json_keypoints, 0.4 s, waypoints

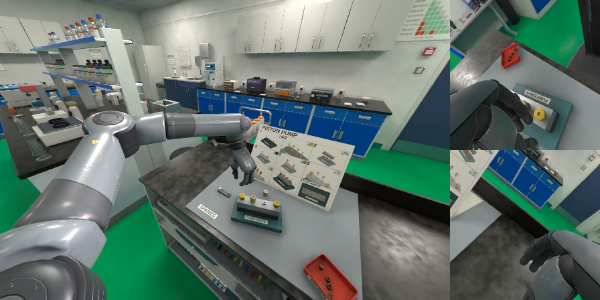R 489 -414 222, 0 1 -100, 97 -22 0, 56, tips 17 11 124, 27 83 125, 6 83 124, -16 83 121. L 580 167 163, 9 18 -98, 38 90 20, 19, tips 17 -30 123, 25 -66 125, 6 -65 124, -13 -40 67. Base. Camera 132 36 583, 78 34 -52, 40 -92 0
{"right": {"points": [489.1, -415.7, 342.1, 451.9, -405.9, 222.2, 525.9, -422.8, 221.9], "thumb": [16.9, 10.6, 123.9], "index": [26.8, 82.7, 124.8], "middle": [5.6, 83.3, 124.3], "ring": [-15.9, 83.5, 121.3]}, "left": {"points": [568.8, 145.5, 280.2, 587.1, 184.7, 166.6, 572.3, 149.2, 158.7], "thumb": [17.2, -29.5, 122.9], "index": [25.2, -65.7, 124.7], "middle": [5.6, -64.8, 124.4], "ring": [-13.1, -40.3, 66.7]}, "base": [0.0, 0.0, 0.000]}

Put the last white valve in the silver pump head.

{"right": {"points": [489.2, -415.6, 342.0, 452.1, -406.0, 222.2, 525.9, -422.9, 221.9], "thumb": [17.0, 10.6, 123.9], "index": [27.0, 82.5, 124.8], "middle": [5.6, 83.1, 124.2], "ring": [-15.4, 83.7, 121.3]}, "left": {"points": [612.2, 221.9, 259.2, 596.3, 259.2, 144.5, 614.0, 223.7, 137.5], "thumb": [17.3, -28.5, 123.2], "index": [25.0, -65.6, 124.9], "middle": [5.6, -64.9, 124.4], "ring": [-13.1, -40.3, 67.1]}}
